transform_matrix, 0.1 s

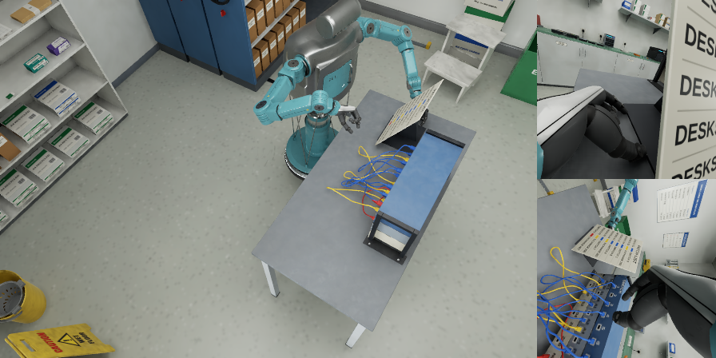R 515 -270 1190, 65 0 -76, 1 100 1, 14, tips 15 26 124, 15 68 126, 6 44 74. L 514 261 812, 26 -80 -54, -95 -31 0, 45, tips 15 -6 124, 15 -88 125, 6 -43 74. Base. Camera 1184 -1133 2526, -45 26 -85, 62 78 -9
right matrix: -0.758 0.007 0.652 0.515 0.011 1.000 0.002 -0.270 -0.652 0.009 -0.758 1.190; gripper: 0.014; thumb: 0.015 0.026 0.124; index: 0.015 0.068 0.126; middle: 0.006 0.044 0.074
left matrix: 0.166 -0.952 0.259 0.514 -0.514 -0.308 -0.801 0.261 0.842 0.000 -0.540 0.812; gripper: 0.045; thumb: 0.015 -0.006 0.124; index: 0.015 -0.088 0.125; middle: 0.006 -0.043 0.074
base: 0.000 0.000 0.000

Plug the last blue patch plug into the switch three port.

right thumb: 0.016 0.027 0.124; index: 0.015 0.067 0.125
left matrix: 0.165 -0.951 0.262 0.521 -0.515 -0.309 -0.800 0.235 0.841 -0.003 -0.540 0.811; gripper: 0.046; thumb: 0.013 -0.005 0.124
